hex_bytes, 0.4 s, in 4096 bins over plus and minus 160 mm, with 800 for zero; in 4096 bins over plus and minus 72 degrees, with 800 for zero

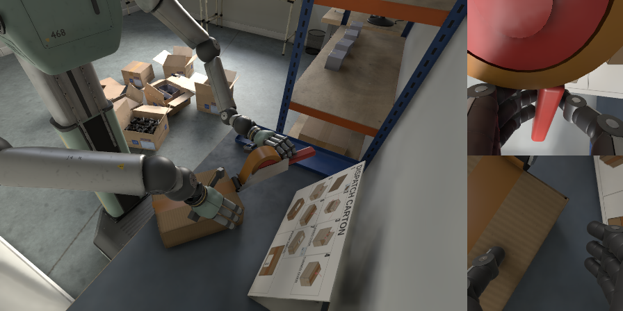R -16 642 387, 38 89 24, 81 -20 -55, 90, tips 0 -55 145, 23 53 147, 0 53 146, -23 53 147. L 208 606 580, 64 -3 -77, 6 100 2, 16, tips 0 19 145, 23 -13 146, 0 -14 145, -23 -16 145. Base. Camera 776, 3 72 70, 100 -4 0

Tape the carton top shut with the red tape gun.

8008008008008008004D88008008008008008008008008008008008007CA8CC813800800800FDA800800800800800800800800800800800800800800800
